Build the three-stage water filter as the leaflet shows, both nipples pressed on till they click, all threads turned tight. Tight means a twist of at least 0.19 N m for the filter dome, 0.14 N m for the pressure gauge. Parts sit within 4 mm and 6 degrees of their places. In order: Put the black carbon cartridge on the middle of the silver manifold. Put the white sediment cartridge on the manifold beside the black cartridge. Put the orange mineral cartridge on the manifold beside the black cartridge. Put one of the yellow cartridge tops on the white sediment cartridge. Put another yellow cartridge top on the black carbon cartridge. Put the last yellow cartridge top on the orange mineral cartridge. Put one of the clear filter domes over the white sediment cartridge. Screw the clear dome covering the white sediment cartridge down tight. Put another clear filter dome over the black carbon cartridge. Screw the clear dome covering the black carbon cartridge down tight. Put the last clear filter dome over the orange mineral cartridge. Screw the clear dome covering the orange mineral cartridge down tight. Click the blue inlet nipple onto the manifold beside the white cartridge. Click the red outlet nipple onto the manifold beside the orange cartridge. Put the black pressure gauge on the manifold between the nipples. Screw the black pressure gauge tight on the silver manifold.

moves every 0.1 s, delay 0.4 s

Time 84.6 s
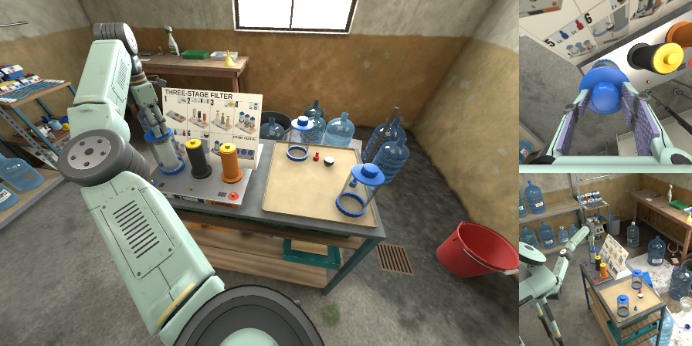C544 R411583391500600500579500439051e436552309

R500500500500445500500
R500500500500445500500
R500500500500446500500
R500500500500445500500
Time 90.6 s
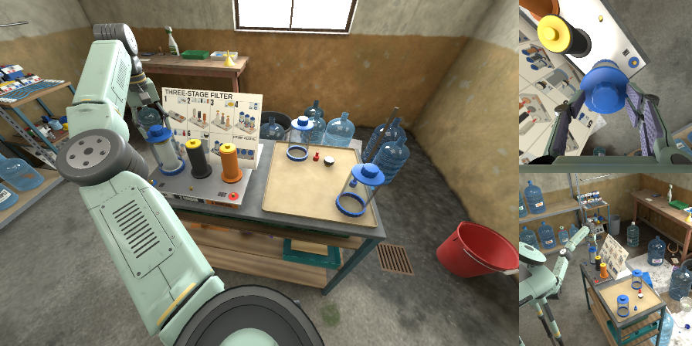C544 R411583391500600500424500435066e436552309

R500498500500448500500
R500498500500447500500
R500498500500447500500
R500498500500447500500
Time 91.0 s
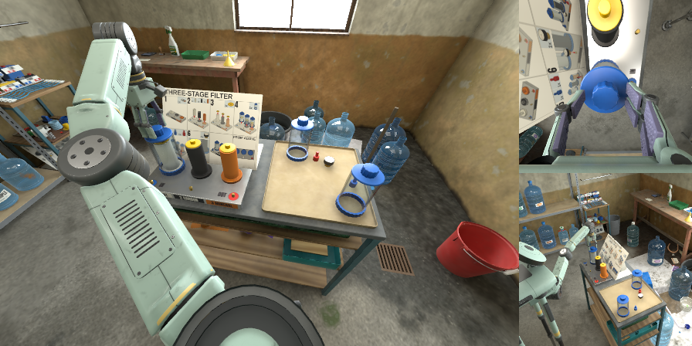C544 R412583391500600500488500401066e436552309

R499498500500448500500
R500498500500448500500
R500498500500453500500
R500499500500463500500
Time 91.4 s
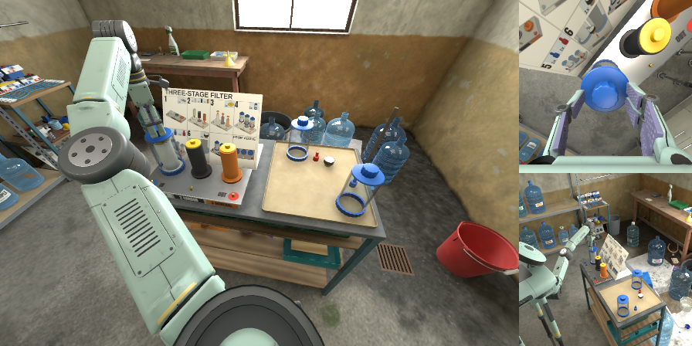C544 R412582391500600500551500414066e437551309

R500499500500476500500
R500500500500489500500
hold
hold
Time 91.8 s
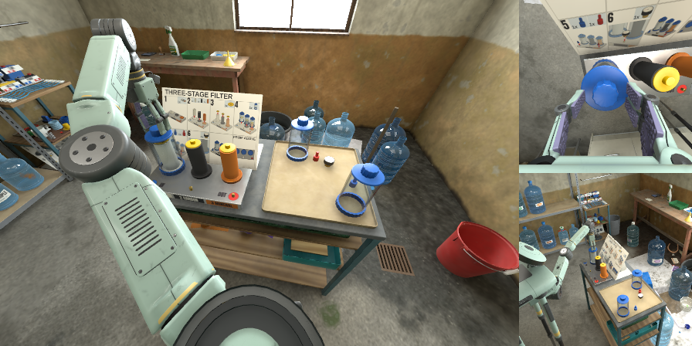C544 R411581391500600500597500475066e437551310

R507489498501501499500
R516478495502502499500
R531475491505503498500
R544482487506504496500
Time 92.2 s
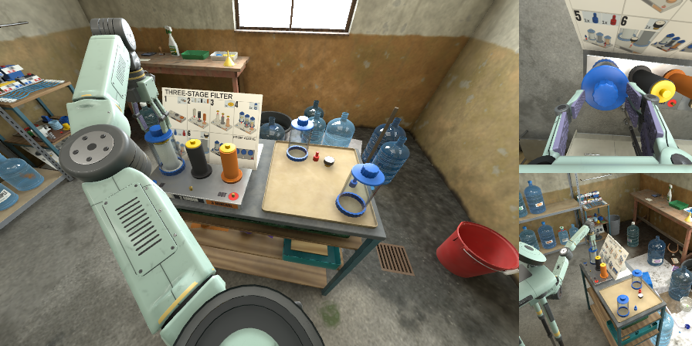C544 R411581391500600500600500490066e437551310

R551490484507505495500e473499466
R556495482507505495500e477495466
R556500482506505495500e482499471
R556502483506505495500
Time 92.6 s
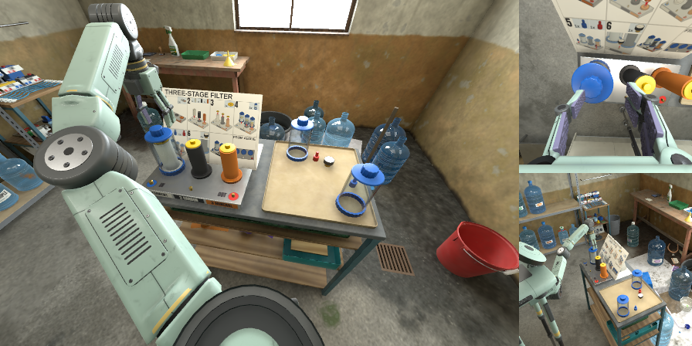C544 R420574388502600505599499487066e434549305

R556503483507505495500
R555501483507504495500
R556501483507505495500
R556502484507505495500
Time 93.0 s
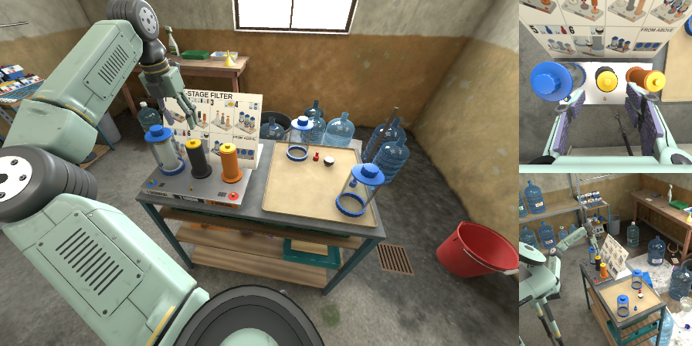C544 R442572381508599514598495480066e424548292

R555502484508505495500
R556502484508505496500
R556501484508505496500
R556501484507504496500
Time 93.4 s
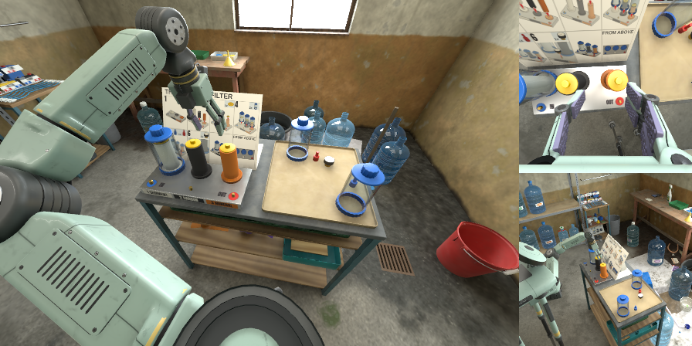C544 R465572374514596523596492473066e420550286

R556501483507505496500e503503509
R556502483508505496500e505505513
R556502484508505496500e508507518
R555501484508504497500e511502520
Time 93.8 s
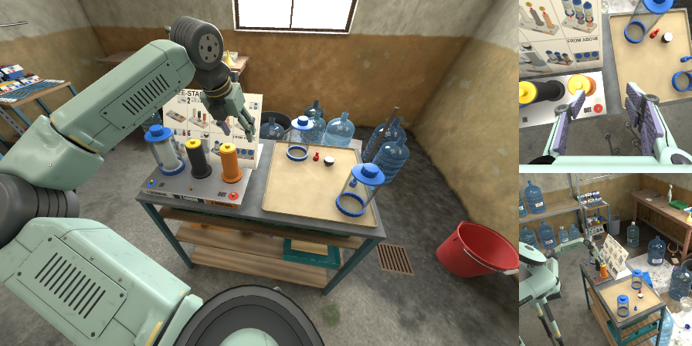C544 R487573367521592533594491466066e419552285

R555501484508504497500
R555501483508504497500
R555501483508505497500
R554501483508504497500
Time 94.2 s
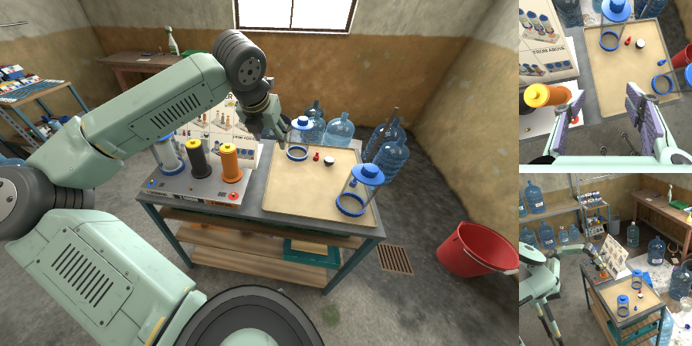C544 R510574360527587541591491460066e421553290

R555501483508504498500
R555501483509504498500e531484526
R555501484509504498500e537496535
R554502484508504497500e541501537
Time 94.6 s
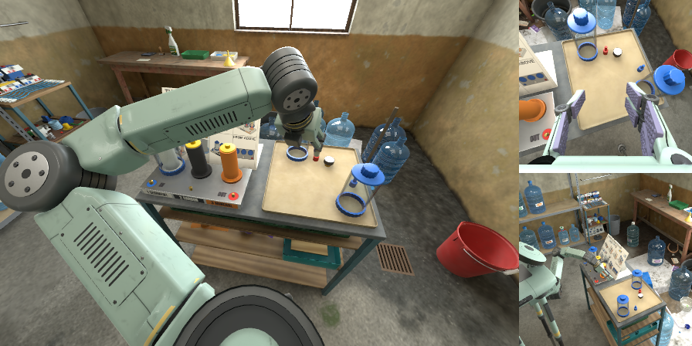C544 R532574353532581549588493454066e428549298

R554504485508504497500e546502536
R551506486508503498500e549508536
R541508491507503499500e542509528
R529509496504502499500e530505517
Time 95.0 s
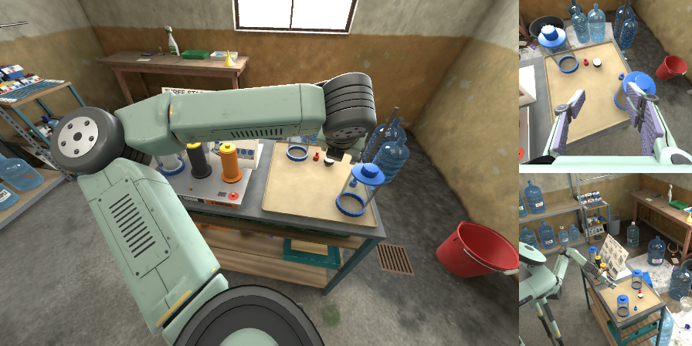C544 R552575347536574556586497449066e441543309

R513506500502501499500
R505502500
R500500500
R500499500500500500500
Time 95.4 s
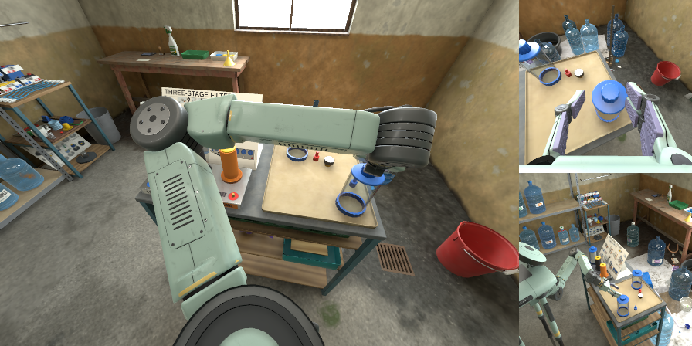C544 R574578342541567562584500445066e460545323

R500501501
R503511505
R506522510
R507525511
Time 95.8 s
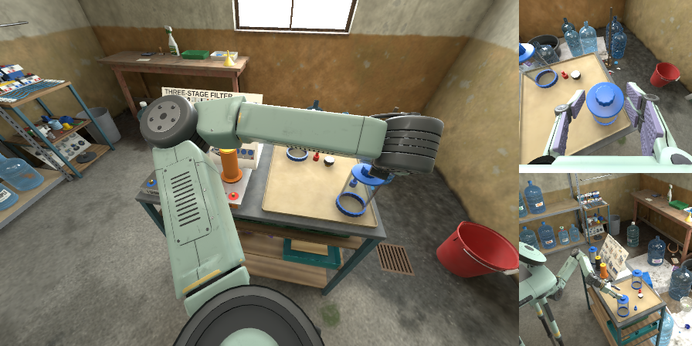C544 R576578342542566563583500445066e463545325

R505520509
R503512505
hold
hold
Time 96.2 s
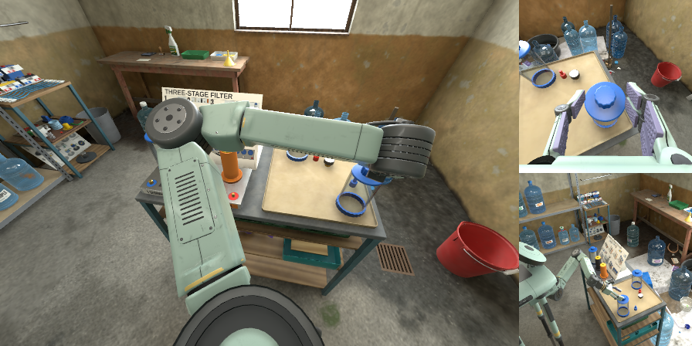C544 R578584344541566563583500445066e464547326

R500499500500500500468
hold
hold
hold
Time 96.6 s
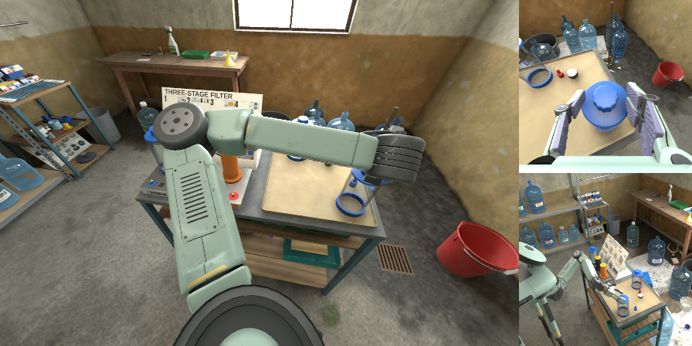C544 R579588346541566563583500445067e465550327

hold
hold
hold
hold
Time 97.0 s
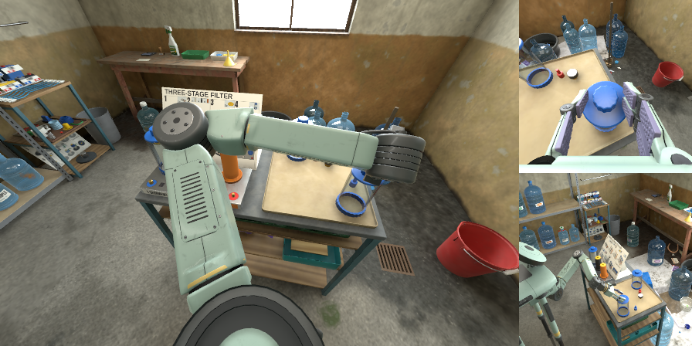C544 R579588346541566563583500445052e465550327

hold
R500500500500500500490
hold
hold
